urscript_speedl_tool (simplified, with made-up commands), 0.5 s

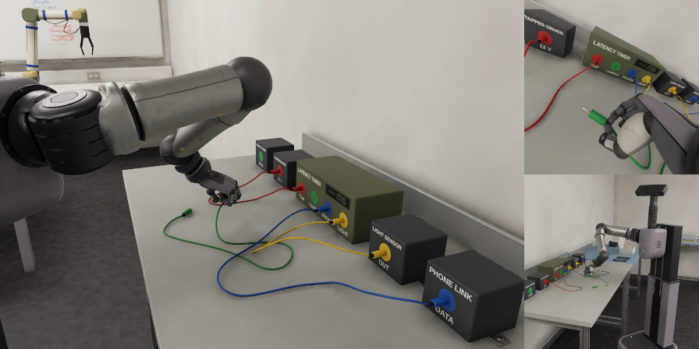R -92 423 972, 3 93 36, 99 1 -11, 0, tips 14 30 90, 16 44 91, 6 37 55, -8 34 49. Base. Camera 1292, 0 33 94, 100 1 0

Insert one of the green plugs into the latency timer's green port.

speedl(in_tool([0.026, 0.091, -0.010, 0.06, 0.00, 1.01]), a=5)
rq_move(255)
set_thumb([0.000, 0.000, 0.000])
set_index([0.000, 0.000, 0.000])
set_middle([0.000, 0.002, -0.004])
set_ring([0.000, 0.002, -0.002])
set_base([0.000, 0.000, 0.000])
